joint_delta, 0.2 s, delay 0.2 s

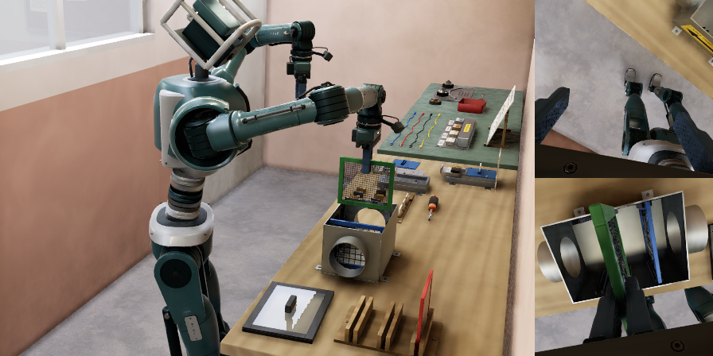R joints 109 14 -105 82 -70 83 86, 490 -28 290, 0 0 -100, -38 -92 0, 7. L joints 151 60 -118 120 -54 99 -125, 322 258 426, 1 0 -100, 0 -100 0, 110. Torso joints 496. Base. Camera 125 -1867 870, 5 95 -31, 100 -4 3

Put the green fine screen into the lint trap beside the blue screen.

R488484496490493489507493 L500501500500500500500500 B500500500
